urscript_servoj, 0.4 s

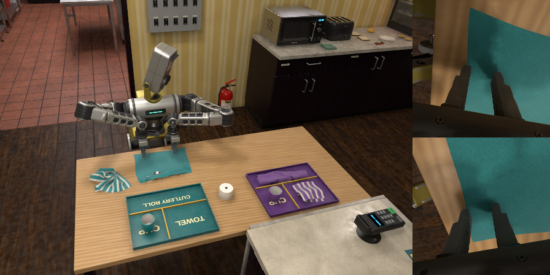R joints 126 32 -116 142 -74 64 9, 244 -103 20, 0 0 -100, 100 0 0, 28. L joints 98 30 -90 137 97 -87 17, 251 73 20, 0 0 -100, 100 0 0, 28. Torso joints 288. Base. Camera 1707 -229 1178, -77 26 -58, 29 95 4
servoj([2.1982, 0.5544, -2.0180, 2.4740, -1.2853, 1.1243, 0.1586]) # right
rq_move(191) # right
servoj([1.7105, 0.5252, -1.5770, 2.3909, 1.7005, -1.5255, 0.2941]) # left
rq_move(189) # left
set_torso([0.288])
set_base([0.000, 0.000, 0.0000])

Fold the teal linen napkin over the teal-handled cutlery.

servoj([2.1878, 0.5551, -2.0319, 2.4812, -1.3173, 1.1119, 0.1714]) # right
servoj([1.6985, 0.5251, -1.5911, 2.3921, 1.6778, -1.5194, 0.2945]) # left
